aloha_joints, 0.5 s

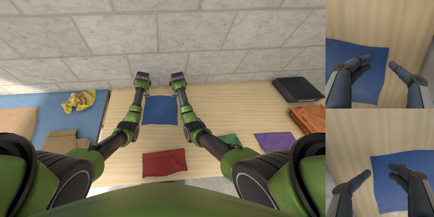R joints -13 31 76 -9 -71 -166, 691 -95 59, -5 0 -100, -100 1 5, 39, tips 0 -28 146, 12 27 147, -12 27 147. L joints -10 31 77 -8 -72 -168, 694 130 58, -6 0 -100, 100 5 -6, 39, tips 0 28 145, 12 -27 147, -12 -27 147. Torso joints 580. Base. Head 0 58. Camera 104 0 771, 53 0 -85, 0 -100 0
[-0.168, 0.536, 1.342, -0.138, -1.250, -2.924, 0.31, 0.000, 0.028, 0.145, 0.012, -0.027, 0.147, -0.012, -0.027, 0.147, -0.228, 0.541, 1.335, -0.157, -1.246, -2.900, 0.31, 0.000, -0.028, 0.146, 0.012, 0.027, 0.147, -0.012, 0.027, 0.147, 0.580, 0.000, 0.000, 0.000, 0.000, 1.011]

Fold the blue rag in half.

[-0.163, 0.543, 1.232, -0.136, -1.163, -2.916, 0.31, 0.000, 0.028, 0.145, 0.012, -0.027, 0.147, -0.012, -0.027, 0.147, -0.229, 0.544, 1.227, -0.162, -1.152, -2.882, 0.31, 0.000, -0.028, 0.146, 0.012, 0.027, 0.146, -0.012, 0.027, 0.147, 0.580, 0.000, 0.000, 0.000, 0.000, 1.012]
